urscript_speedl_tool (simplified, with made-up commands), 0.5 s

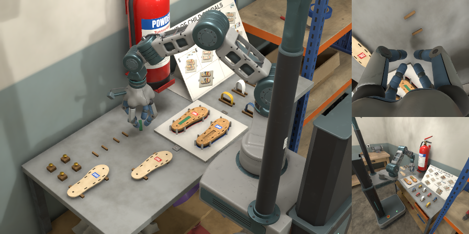R -125 1190 1435, 1 100 0, 43 -1 90, 29, tips 0 -24 157, 24 0 158, 0 24 158, -25 0 158. Base. Camera 1263, 0 63 77, 100 0 0

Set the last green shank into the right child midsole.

speedl(in_tool([0.007, 0.012, 0.001, -0.05, 0.00, -1.25]), a=5)
rq_move(209)
set_thumb([0.000, 0.000, 0.000])
set_index([0.000, 0.000, 0.000])
set_middle([0.000, 0.000, 0.000])
set_ring([0.000, 0.000, 0.000])
set_base([0.000, 0.000, 0.000])
